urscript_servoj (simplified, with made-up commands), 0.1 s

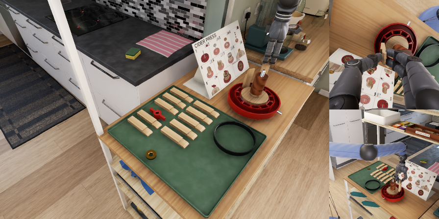R joints 106 58 -120 87 -76 11 -11, 773 -570 226, -4 2 -100, -62 79 5, 5, tips 0 -15 176, 15 12 178, -15 12 178. Torso joints 898. Base. Camera 296 296 736, 61 -38 -69, -53 -85 -1
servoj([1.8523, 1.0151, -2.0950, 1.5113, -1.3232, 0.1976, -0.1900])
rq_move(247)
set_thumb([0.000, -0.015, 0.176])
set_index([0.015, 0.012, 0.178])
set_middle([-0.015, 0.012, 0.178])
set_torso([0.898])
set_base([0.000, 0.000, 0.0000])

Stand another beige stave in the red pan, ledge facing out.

servoj([1.8228, 0.9767, -2.1136, 1.4894, -1.2688, 0.1851, -0.2546])
rq_move(255)
set_thumb([0.000, -0.001, 0.170])
set_index([0.015, 0.002, 0.174])
set_middle([-0.015, 0.002, 0.173])
set_base([0.000, 0.000, -0.0008])
